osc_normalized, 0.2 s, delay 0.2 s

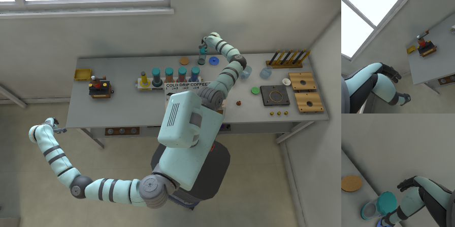R 240 -785 178, 0 0 -100, 59 -81 0, 75, tips 12 -5 104, 18 83 105, 4 83 105. L 651 193 359, 0 0 -100, -83 56 0, 40, tips 13 -13 105, 18 -66 105, 4 -65 105. Base. Camera -52 251 1419, 19 -35 -92, -88 -47 -1

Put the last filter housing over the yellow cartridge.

[0.003, -0.001, -0.071, 0.000, 0.000, 0.000, -0.59, 0.001, 0.026, 0.001, 0.000, -0.025, 0.003, 0.000, -0.017, 0.000, 0.000, 0.000, 0.000, 0.000, 0.000, 0.000, 0.00, 0.000, 0.000, 0.000, 0.000, 0.000, 0.000, 0.000, 0.000, 0.000, 0.000, 0.000, 0.000]
